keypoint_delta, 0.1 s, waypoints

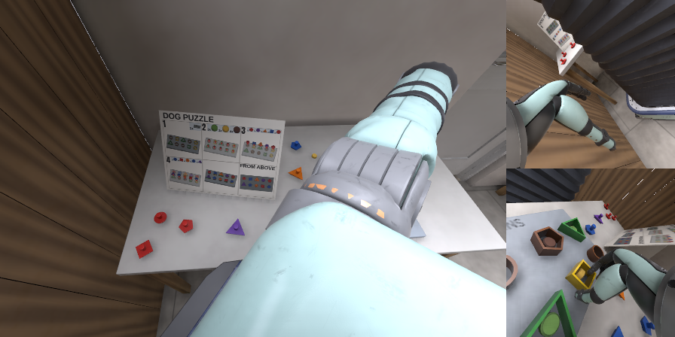R 313 664 385, 0 100 0, -99 0 -11, 22, tips 13 15 105, 13 63 105, 5 37 62. L -242 660 -310, 0 100 0, 5 0 -100, 81, tips 13 10 103, 18 -89 104, 3 -90 105. Base. Head -55 52. Camera 1475, 2 80 60, 100 -2 0

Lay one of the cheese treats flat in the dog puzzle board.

R500496501500500500500500499t500500499i500501500m500500499 L498501499502500501502499501 B500500500 E502499
